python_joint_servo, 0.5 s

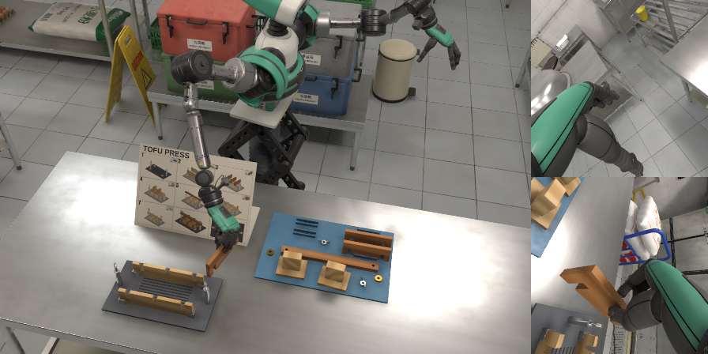R joints 39 138 -97 105 51 9 28, 115 -733 1003, -7 -46 -89, 99 -16 0, 2, tips 15 34 124, 16 56 126, 7 45 63, -10 43 56, -22 42 51. L joints 91 21 -49 82 50 -105 42, 573 91 1275, 0 0 -100, -100 0 0, 96, tips 15 12 123, 21 -106 124, 4 -106 125, -13 -107 122, -28 -104 102. Torso joints 332. Base. Camera 612 -1699 2330, -25 68 -69, 93 36 1
right.servo_j([0.687, 2.413, -1.693, 1.834, 0.885, 0.159, 0.485])
right.gripper.move(0.002)
right.move_thumb(0.015, 0.034, 0.124)
right.move_index(0.016, 0.056, 0.126)
right.move_middle(0.007, 0.045, 0.063)
right.move_ring(-0.010, 0.043, 0.056)
right.move_little(-0.022, 0.042, 0.051)
left.servo_j([1.586, 0.363, -0.856, 1.423, 0.864, -1.827, 0.733])
left.gripper.move(0.096)
left.move_thumb(0.015, 0.012, 0.123)
left.move_index(0.021, -0.106, 0.124)
left.move_middle(0.004, -0.106, 0.125)
left.move_ring(-0.013, -0.107, 0.122)
left.move_little(-0.028, -0.104, 0.102)
torso.move(0.332)
base.move(0.000, 0.000, 0.000)

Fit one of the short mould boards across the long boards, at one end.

right.servo_j([0.710, 2.112, -2.036, 1.204, 0.775, 0.799, 0.500])
right.gripper.move(0.000)
right.move_thumb(0.016, 0.044, 0.121)
right.move_index(0.018, 0.045, 0.122)
right.move_ring(-0.011, 0.043, 0.055)
right.move_little(-0.021, 0.041, 0.051)
left.servo_j([1.586, 0.363, -0.857, 1.420, 0.864, -1.826, 0.731])
